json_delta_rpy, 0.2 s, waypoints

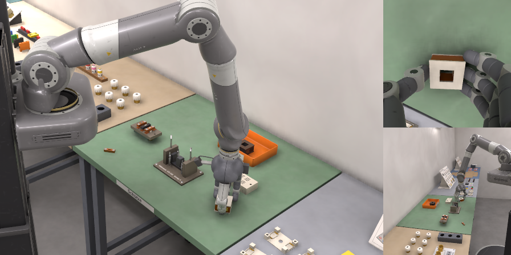R 552 -20 28, 0 0 -100, 45 89 0, 49, tips 0 -38 176, 30 34 178, 0 34 178, -30 33 178. Base. Camera 62 -1297 1123, 24 82 -52, 97 -25 4

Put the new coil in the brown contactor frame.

{"arm": {"position": {"x": 0.1, "y": 0.4, "z": 0.1}, "rotation": {"roll": 0.0, "pitch": -0.1, "yaw": 0.0}, "grip": 0.22, "thumb": {"thumb_x": 0.0, "thumb_y": 8.6, "thumb_z": -2.0}, "index": {"index_x": 0.0, "index_y": -2.6, "index_z": -1.0}, "middle": {"middle_x": 0.0, "middle_y": -3.6, "middle_z": -1.0}, "ring": {"ring_x": 0.0, "ring_y": -1.7, "ring_z": -1.0}}}
